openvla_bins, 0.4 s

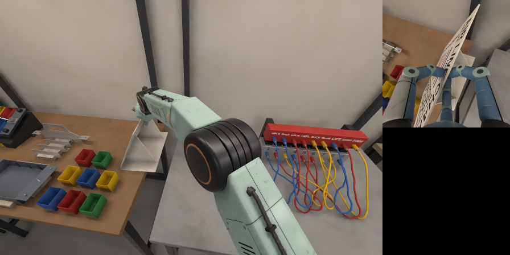R -229 -56 758, -36 15 92, 86 44 27, 3, tips 0 -11 134, 8 5 133, -6 5 134. Base. Camera 1565, 0 -75 -66

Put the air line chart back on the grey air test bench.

136 106 108 128 128 128 18 128 141 115 112 119 108 144 118 107 128 128 128
